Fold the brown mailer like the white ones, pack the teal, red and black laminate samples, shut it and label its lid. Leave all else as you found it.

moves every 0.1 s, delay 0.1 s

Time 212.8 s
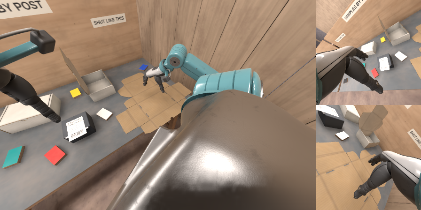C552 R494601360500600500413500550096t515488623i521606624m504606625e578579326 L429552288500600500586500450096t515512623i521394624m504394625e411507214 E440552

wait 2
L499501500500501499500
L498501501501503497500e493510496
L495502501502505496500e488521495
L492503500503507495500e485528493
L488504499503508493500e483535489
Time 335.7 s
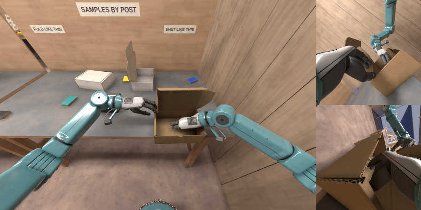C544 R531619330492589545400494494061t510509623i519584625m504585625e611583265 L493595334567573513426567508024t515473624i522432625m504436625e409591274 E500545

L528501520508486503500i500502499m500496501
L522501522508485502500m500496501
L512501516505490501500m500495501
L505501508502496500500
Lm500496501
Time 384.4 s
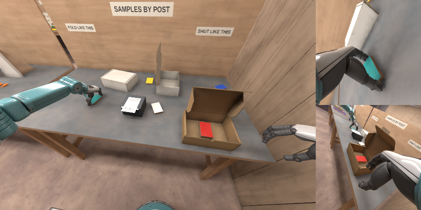C544 R599587287475597504443482580052t515513624i521580625m504580625e617587212 L393619384468594511467500405096t515509624i521398625m504396625e388556288 E508545

Lt500486501i500509500m500512500
Lm500512500
Lt499500500i500498500m500499500
Lt500487501i499505502m500502500
Lt501473500i499515502m500507500
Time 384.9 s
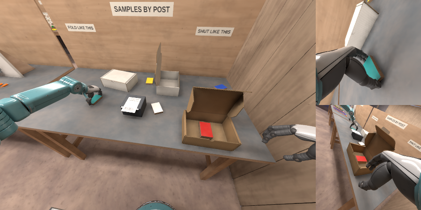C544 R599587287475597504443482580052t515513624i521580625m504580625e617587212 L393619384468594511467500405083t515502624i521403626m504404625e388556288 E508545

Lt502462497i499523501m500513499
Lt502465498
Lt502463496i500523500m500514499
hold
hold
L500482499
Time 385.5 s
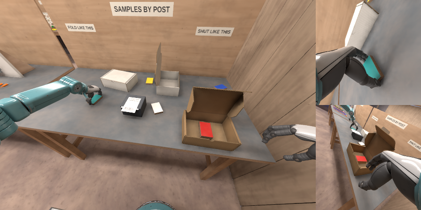C544 R599587287475597504443482580052t515513624i521580625m504580625e617587212 L393619384468594511467500405079t515498625i521405626m504404625e388556288 E508545

L502464496500501500500
L509457484500505500500
L518461471500510500500
L524467463500513500500
L528473459500515500500
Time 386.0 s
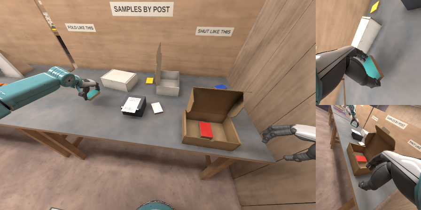C544 R599587287475597504443482580052t515513624i521580625m504580625e617587212 L397603378469594514460500408079t515498625i521405626m504404625e380550282 E508545

L533480458499516500500
L537486459499516500500
L540491461499515499500e491491484
L543493463499514499500
L545494465499514500500
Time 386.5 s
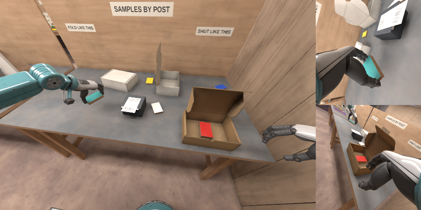C544 R599587287475597504443482580052t515513624i521580625m504580625e617587212 L415593357473594522437500423079t515498625i521405626m504404625e372544269 E508545

L546495467499514500500
L547496469499514499500
L549497471499513499500
L550498473500513500500
L550499474500514500500
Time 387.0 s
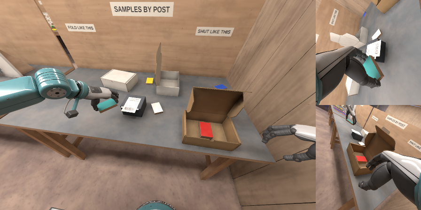C544 R599587287475597504443482580052t515513624i521580625m504580625e617587212 L440590340480594528419500441079t515498625i521405626m504404625e373544270 E508545

L550499477499515500500e515503525
L552500479499515500500e520502530
L553500482500516500500
L553500484500516499500
L553500486500516499500
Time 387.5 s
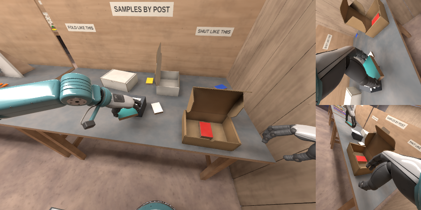C544 R599587287475597504443482580052t515513624i521580625m504580625e617587212 L468590328487594532406499465079t515498625i521405626m504404625e382547284 E508545

L554501487500516500500
L555501488500516500500
L555500490500515499500e544502528
L555500491500514499500
L555501492500512500500
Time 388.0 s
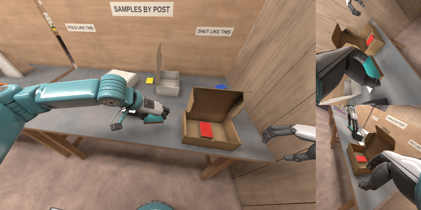C544 R599587287475597504443482580052t515513624i521580625m504580625e617587212 L498590321497594534400500494079t515498625i521405626m504404625e403550301 E508545

L555501493500510500500
L555501495500508499500
L555501496500507499500
L554501497500505499500e552498506
L554502498500504499500t501464496e552497502
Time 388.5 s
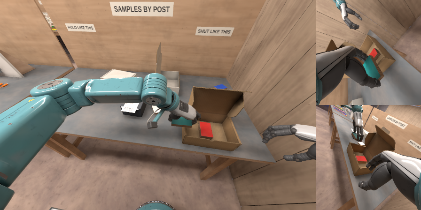C544 R599587287475597504443482580052t515513624i521580625m504580625e617587212 L528591318504594533401499512079t515498625i521405626m504404625e431551310 E508545

L554504500501503500500
L550511505501502500500
L543520509
L530531511
L518538510500500499500
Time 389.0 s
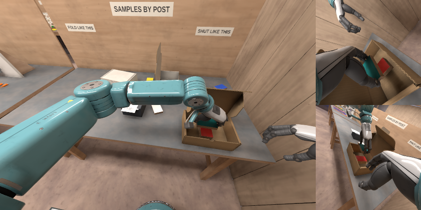C544 R599587287475597504443482580052t515513624i521580625m504580625e617587212 L555596319505594533401499517079t515498625i521405626m504404625e458552308 E508545

L508535508
L502526505t500473499i499517501m500511500
L499514502t500491501i500506501m500504500
Lt500501500i500499500m500499500
Lt500501500i500498500
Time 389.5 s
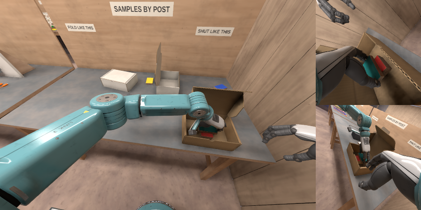C544 R599587287475597504443482580052t515513624i521580625m504580625e617587212 L560611322505594533401500517079t515499625i521405626m504404625e463560305 E508545

Lt500501500i500498500m500498500
Lt500501500i500498500m500497500
Lt500506500i500495499m500494500
Lt500507500i500494499
Lm500497500
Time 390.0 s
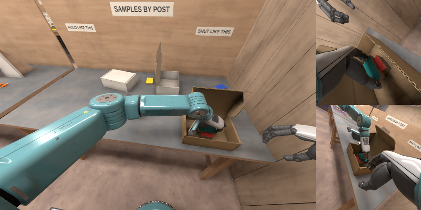C544 R599587287475597504443482580052t515513624i521580625m504580625e617587212 L560611322506594533401500517091t515505625i521400626m504399625e463560305 E508545

Li500499500
Lt500501500
hold
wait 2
L500481499
L500462497499499499500e498476506
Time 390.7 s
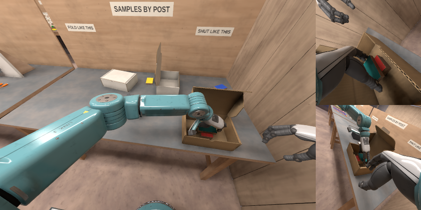C544 R599587287475597504443482580052t515513624i521580625m504580625e617587212 L560611322506594533401500517096t515509624i521397625m504397625e463560305 E508545

L498456493494495498500e496468508
L497462490489491498500e494471507
L497469489486488497500e494475506
L498472490486487496500t500499500i500501500m500501500e493479504
L499475491488488496500t500496501
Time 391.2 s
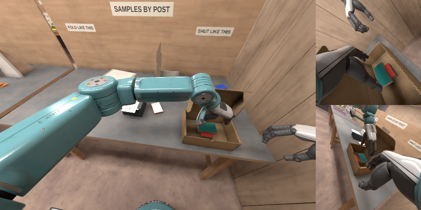C544 R599587287475597504443482580052t515513624i521580625m504580625e617587212 L559591318506598521400505505096t515509624i521397625m504397625e461547308 E508545

L500476492489489496500t500498500m500502500
L501479494491491496500t500497501i500502501
R501500501500501501500t500498500i500503500m500503500 L501480495493492497500t500489502i500508502m500504500
R508500503498505505500 L501481495493492497500t500497500i500505500m500505500
R515501505496510509500t500498500m500502500 L501480495494492496500m500505500
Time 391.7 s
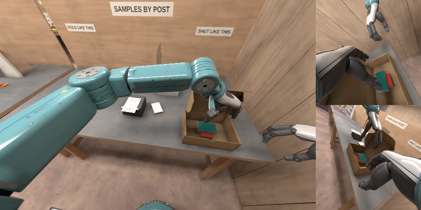C544 R599587287474597504444482581053t515513624i521580625m504581625e617587212 L559579313510599504402511484089t515504625i521400626m504399625e459542309 E508545

R517501507495512511500t500496500i500503500m500503500 L502480496494492496500t500503498m500505500
R516501508495512511500t500497500i500502500m500502500 L502480495494492496500t500499499i500502499m500505500
R515501509495512510500t500494500i500505500m500505500 L502481495494491495500t500497500i500504500m500505500
R514502510495511510500t500498500i500502500m500502500 L501481496494491495500t500495500i500505500m500505500e496491501
R513502511495510510500t500494500i500506500m500506500 L501481496495492496500t500495500i500505500m500504500
